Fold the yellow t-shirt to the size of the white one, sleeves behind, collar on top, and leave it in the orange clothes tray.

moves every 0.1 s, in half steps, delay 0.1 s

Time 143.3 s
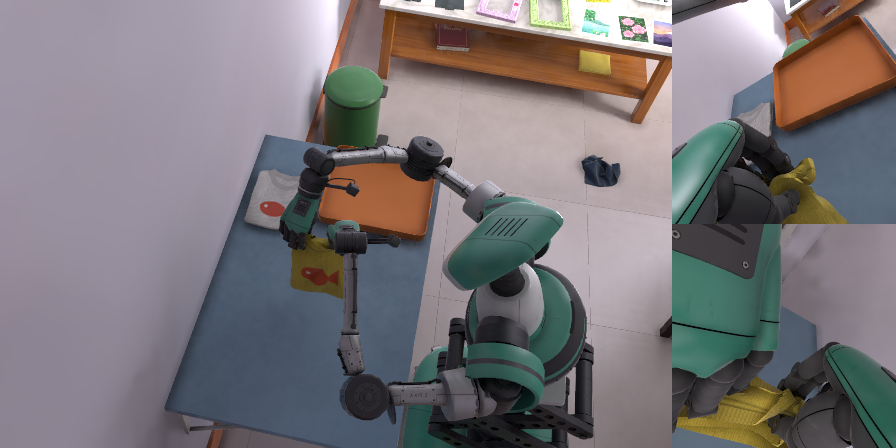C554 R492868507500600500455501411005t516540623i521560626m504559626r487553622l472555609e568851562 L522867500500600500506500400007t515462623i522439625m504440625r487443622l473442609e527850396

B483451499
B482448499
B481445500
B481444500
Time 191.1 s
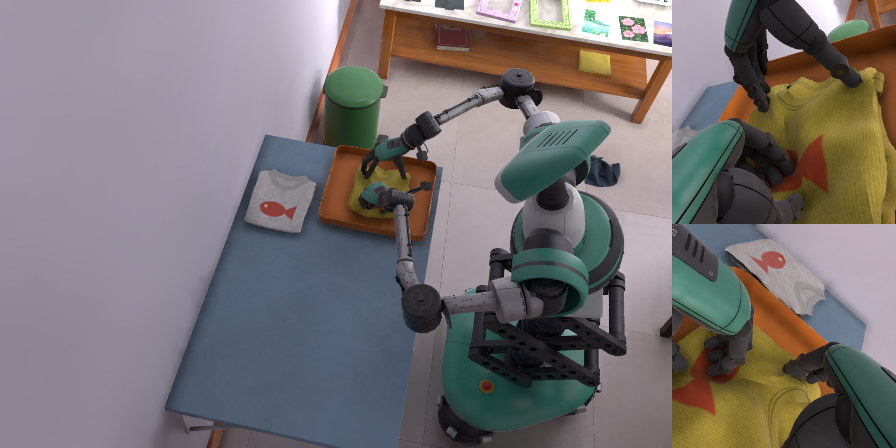C554 R549909595499600492400499503096t516488623i521601626m504606626r488607622l472604602e646864645 L546916570502600509547507412019t516467624i521433625m504434625r488439621l472437609e564868459

R499528497
R498520499
hold
Ri500505498
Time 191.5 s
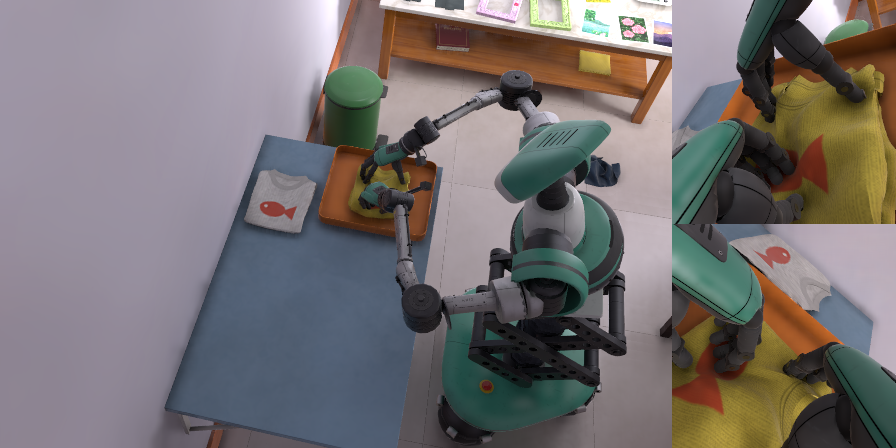C554 R549914594499600491400499503096t516488623i521602626m504606626r488607622l472604602e645866645 L546916570502600509547507412019t516467624i521433625m504434625r488439621l472437609e564868459

Ri500506498
Ri500507498
R500502500
Ri500501500
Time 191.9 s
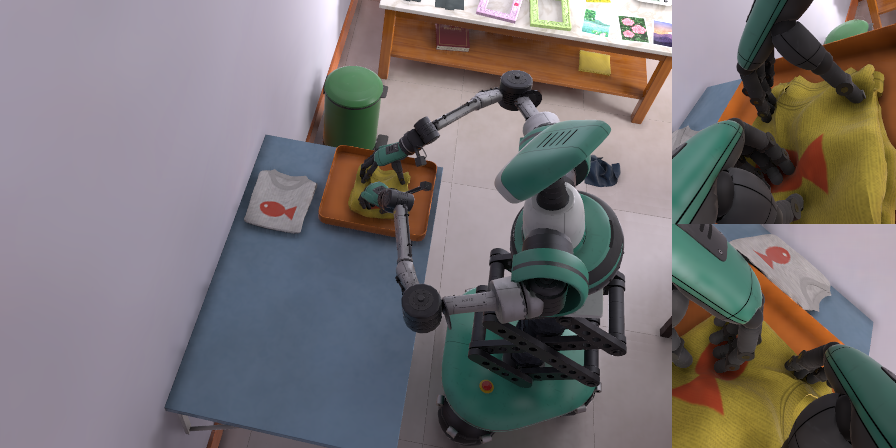C554 R549914594499600491400499503096t516488623i521607624m504606626r488607622l472604602e645866645 L546916570502600509547507412019t516467624i521433625m504434625r488439621l472437609e564868459

R500504500i500498501
Rt499500500
Rm500500499
R500502500
R500504500
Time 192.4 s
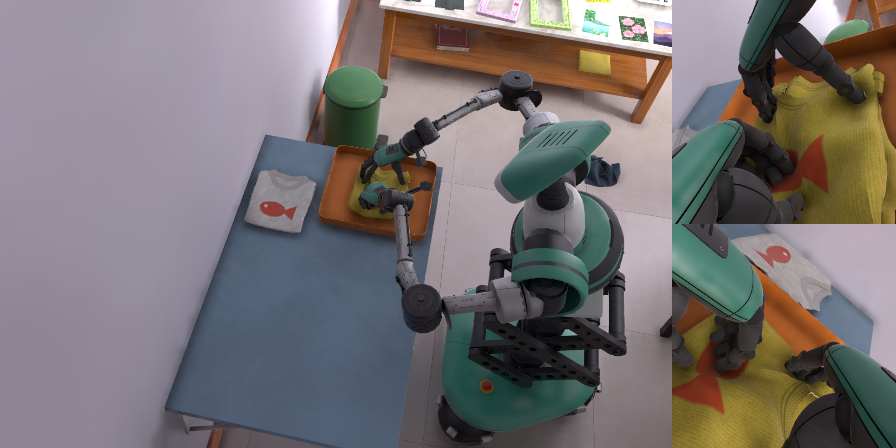C554 R549915594499600491400499503096t515488623i521606624m504606625r488607622l472604602e646866645 L546916570502600509547507412019t516467624i521433625m504434625r488439621l472437609e564868459

hold
hold
R498504499m500500501
hold
hold
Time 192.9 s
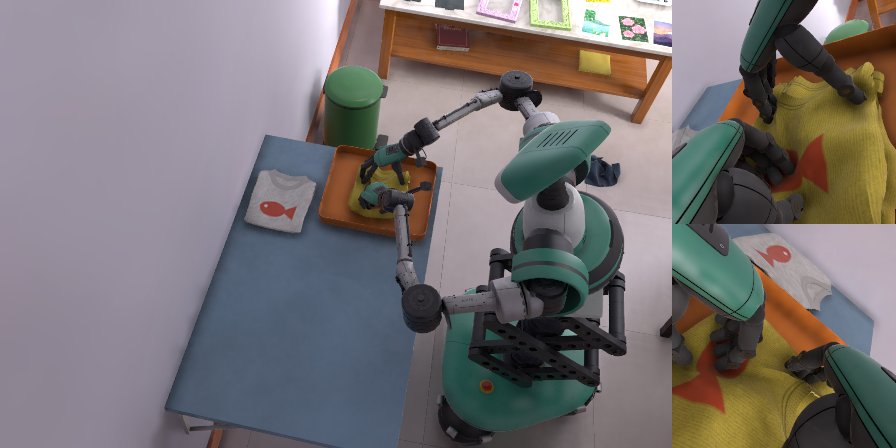C554 R549915594499600491400499503096t515488623i521606624m504606625r488607622l472604602e645866645 L546916570502600509547507412019t516467624i521433625m504434625r488439621l472437609e564868459

hold
R500502500500500500500
hold
hold
hold
hold
Rt501500500
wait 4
Rt500501500
Ri501499500
hold
hold
